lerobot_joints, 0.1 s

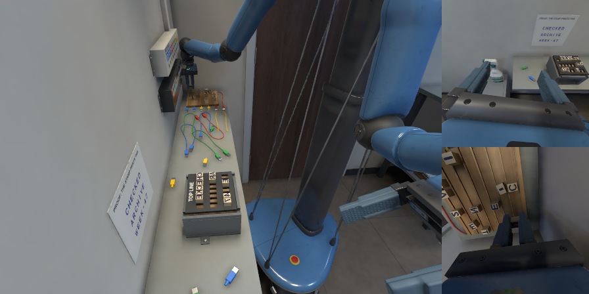R joints 69 29 64 0 -93 41, 267 -709 73, 0 0 -100, 94 -35 0, 17. L joints 67 2 119 67 -101 109, 402 455 292, 84 -33 -42, -43 -89 -16, 94. Torso joints 803. Base. Camera 620 514 552, -32 -74 -59, -91 42 -3
{"right_j1.pos": 69.4, "right_j2.pos": 28.8, "right_j3.pos": 64.2, "right_j4.pos": 0.1, "right_j5.pos": -92.7, "right_j6.pos": 41.4, "right_grip.pos": 18, "left_j1.pos": 66.9, "left_j2.pos": 1.8, "left_j3.pos": 119.0, "left_j4.pos": 67.4, "left_j5.pos": -101.0, "left_j6.pos": 108.9, "left_grip.pos": 100, "t1.pos": 803.4, "forward.pos": 0.0, "left.pos": 0.0, "turn_left.pos": 0.0}

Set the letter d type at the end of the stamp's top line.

{"right_j1.pos": 71.2, "right_j2.pos": 22.4, "right_j3.pos": 76.7, "right_j4.pos": 0.1, "right_j5.pos": -99.0, "right_j6.pos": 39.6, "right_grip.pos": 14, "left_j1.pos": 67.0, "left_j2.pos": 1.8, "left_j3.pos": 118.9, "left_j4.pos": 67.5, "left_j5.pos": -101.1, "left_j6.pos": 108.9, "left_grip.pos": 100, "t1.pos": 803.3, "forward.pos": 0.0, "left.pos": -0.1, "turn_left.pos": 0.0}
